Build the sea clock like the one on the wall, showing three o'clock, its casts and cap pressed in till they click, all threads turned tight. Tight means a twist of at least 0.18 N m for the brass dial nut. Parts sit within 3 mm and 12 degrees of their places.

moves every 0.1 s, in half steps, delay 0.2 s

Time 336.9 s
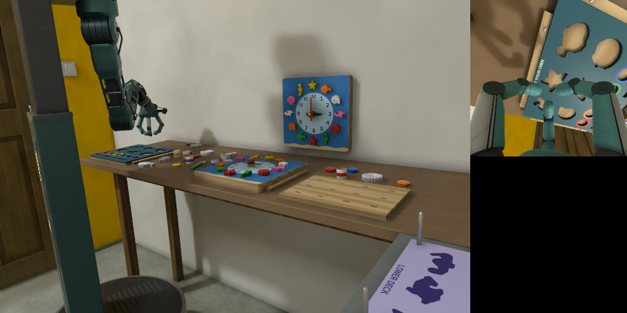C513 R393560657499600500421499438026t500479636i518511637m481511637e384530587

R561506527500538498500
R558504526502540498500
R558506526502540500500
R560506525500538500500
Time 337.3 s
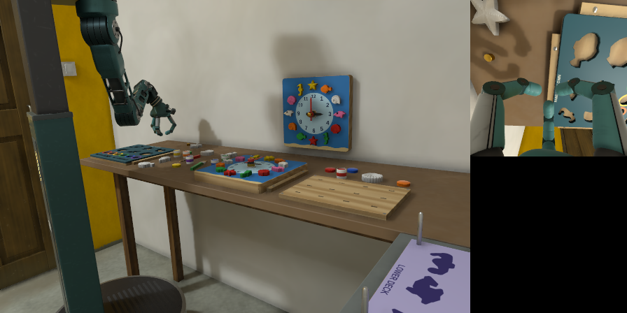C513 R406561663500600499407499462026t500479636i518511637m481511637e387527595

R561506527500538500500
R559504528500538498500
R556506526500538498500
R550508523500536500500
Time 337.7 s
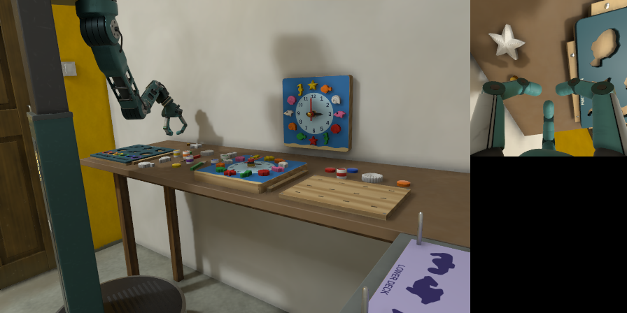C513 R418562669499600500401499490026t500479636i518511637m481511637e393521604

R543510518502532500500
R528516512502518500500
R515522506
R507518503
